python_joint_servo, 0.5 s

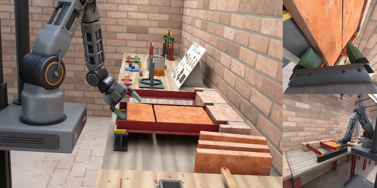R joints -57 27 140 -100 48 66, 356 209 882, 76 -16 -63, 64 2 77, 90. Torso joints 496. Base. Camera 376 -1088 1298, 2 96 -26, 100 0 6
arm.servo_j([-1.003, 0.478, 2.446, -1.749, 0.830, 1.144])
arm.gripper.move(0.090)
torso.move(0.496)
base.move(0.000, 0.000, 0.000)

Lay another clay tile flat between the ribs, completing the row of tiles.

arm.servo_j([-0.962, 0.419, 2.459, -1.743, 0.800, 1.077])
